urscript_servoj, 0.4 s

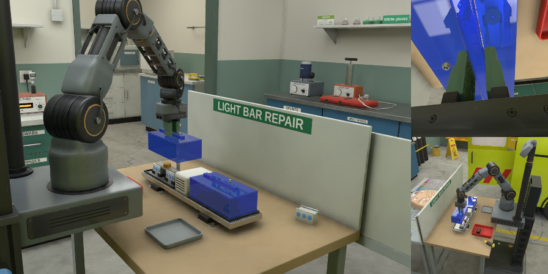R joints -30 29 102 0 48 119, 459 229 199, 1 1 -100, -100 -1 -1, 16. Torso joints 581. Base. Camera -241 -951 513, 57 79 -23, 81 -58 2
servoj([-0.5205, 0.5042, 1.7880, 0.0003, 0.8393, 2.0799])
rq_move(213)
set_torso([0.581])
set_base([0.000, 0.000, 0.0000])

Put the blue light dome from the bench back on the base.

servoj([-0.5240, 0.5571, 1.8766, 0.0007, 0.7049, 2.0833])
rq_move(229)
set_base([0.000, 0.000, -0.0002])
